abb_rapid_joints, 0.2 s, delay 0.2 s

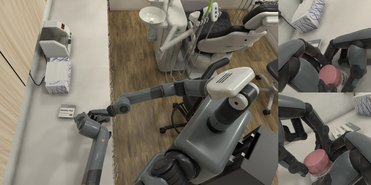R joints 38 19 -56 72 -107 11 -143, 544 203 142, -10 88 -47, 99 14 6, 42, tips 18 12 124, 26 69 125, 6 71 124, -14 43 56. L joints 32 76 -53 126 40 -54 56, 539 209 180, 0 -1 -100, -97 23 0, 34, tips 19 -21 124, 26 -73 125, 6 -69 124, -14 -43 56. Torso joints 710. Camera 110 403 1156, 30 -46 -84, -78 -63 6
T_ROB_R: MoveAbsJ [37.6,18.7,-56.0,71.5,-107.4,11.5,-142.8], vmax, fine, tool0;
T_ROB_R: g_MoveTo 41.7;
T_ROB_R: Set_thumb [18.0,11.5,123.7];
T_ROB_R: Set_index [25.5,68.8,124.7];
T_ROB_R: Set_middle [5.6,70.8,124.1];
T_ROB_R: Set_ring [-13.5,42.6,56.5];
T_ROB_L: MoveAbsJ [32.4,76.4,-52.5,126.3,39.7,-53.5,55.8], vmax, fine, tool0;
T_ROB_L: g_MoveTo 34.2;
T_ROB_L: Set_thumb [18.8,-20.6,123.5];
T_ROB_L: Set_index [25.9,-73.2,124.8];
T_ROB_L: Set_middle [5.6,-69.3,124.2];
T_ROB_L: Set_ring [-13.5,-42.6,56.1];
Set_torso [710.4];

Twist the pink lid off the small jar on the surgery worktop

T_ROB_R: MoveAbsJ [37.4,18.7,-55.7,71.7,-108.1,11.5,-142.4], vmax, fine, tool0;
T_ROB_R: g_MoveTo 26.9;
T_ROB_R: Set_thumb [20.9,46.7,115.7];
T_ROB_R: Set_index [24.6,52.1,119.6];
T_ROB_R: Set_middle [5.6,53.6,117.6];
T_ROB_R: Set_ring [-13.4,42.7,56.4];
T_ROB_L: MoveAbsJ [31.8,68.3,-52.2,127.0,27.8,-74.7,80.2], vmax, fine, tool0;
T_ROB_L: g_MoveTo 19.4;
T_ROB_L: Set_thumb [20.5,-52.6,113.5];
T_ROB_L: Set_index [23.9,-53.6,119.8];
T_ROB_L: Set_middle [5.6,-56.2,119.0];
T_ROB_L: Set_ring [-13.4,-42.4,56.4];
